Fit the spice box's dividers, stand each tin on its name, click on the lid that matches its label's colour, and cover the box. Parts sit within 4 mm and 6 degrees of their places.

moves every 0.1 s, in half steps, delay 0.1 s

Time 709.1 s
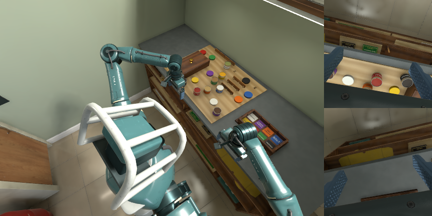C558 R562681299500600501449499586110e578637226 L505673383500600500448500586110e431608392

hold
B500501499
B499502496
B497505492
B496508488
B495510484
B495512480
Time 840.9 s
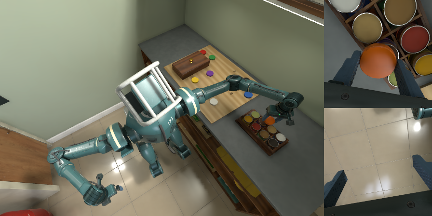C558 R410730250501600500586499551110e348682294 L647714342499600500403499525056e597685391

L514496475
hold
L501500502
hold
hold
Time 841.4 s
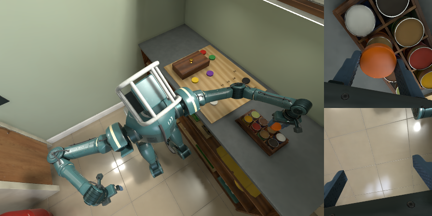C558 R410730250501600500586499551110e348682294 L648714338500600500403500525056e598686387

hold
L498510496492500501500
L497520493484500502500
L498524494484500504500
L498520496488500503500
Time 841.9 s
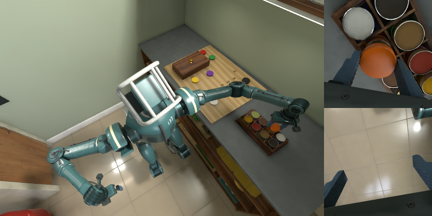C558 R410730250501600500586499551110e348682294 L648717338498600492403500525056e597686391

L501518497
L500516500498500501500
L499510498
L498504494504500498500
L498506496514500497500
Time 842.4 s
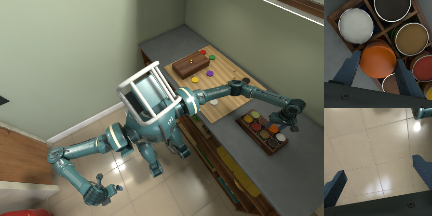C558 R410730250501600500586499551110e348682294 L648721337498599490403501525056e597686392

L502510499520500496500
L502518499514500497500
L500522500506500498500
L499516503
hold
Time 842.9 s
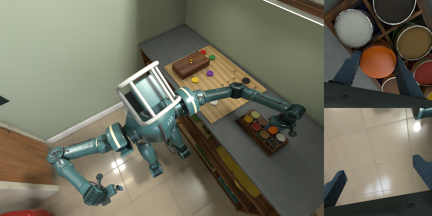C558 R410730250501600500586499551110e348682294 L648723337501600499403501525056e597688389

hold
L500508500
L500502500501500502510
L500500500
L500498500
hold
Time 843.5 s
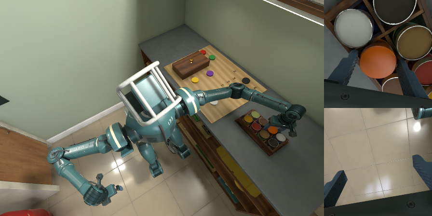C558 R410730250501600500586499551110e348682294 L648723337500600500403500525066e597688389

L500496500
L499482503
L499464509500500500506
L497458525
L493466546
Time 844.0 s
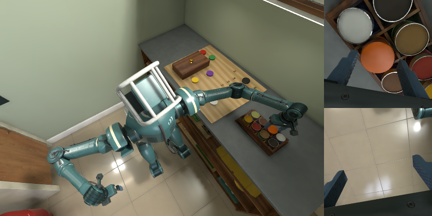C558 R410730250501600500586499551110e348682294 L648718338500600499403500525072e597686390

L487480581
L484494610
L482498622
L481500624e434418592
L481502624500500500500e433434575
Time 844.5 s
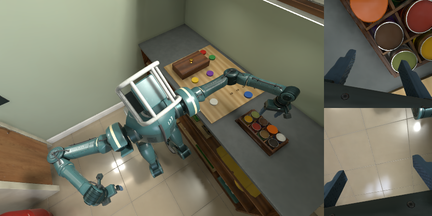C558 R410730250501600500586499551110e348682294 L644714364500600500403500525072e585669414

L482502626
L482502626
L483502623
L484502610
L487506591
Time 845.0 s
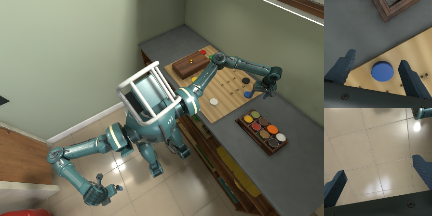C558 R410730250501600500586499551110e348682294 L640714399501600499403501525072e568659428

L492516555
L497522525
L499516507
hold
hold
